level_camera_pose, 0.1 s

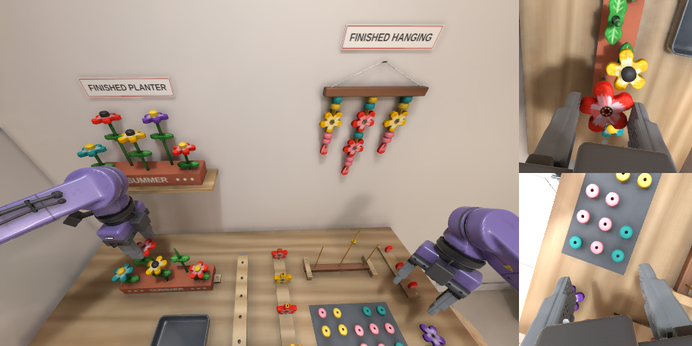R 376 481 158, -25 95 -20, -52 4 85, 63. L -314 434 255, 0 100 0, 0 0 -100, 48. Base. Camera 643, 0 60 80, 100 0 0
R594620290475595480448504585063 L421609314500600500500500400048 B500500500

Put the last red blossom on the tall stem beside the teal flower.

R608631282477596483446502584063 L421609314500600500500500400038
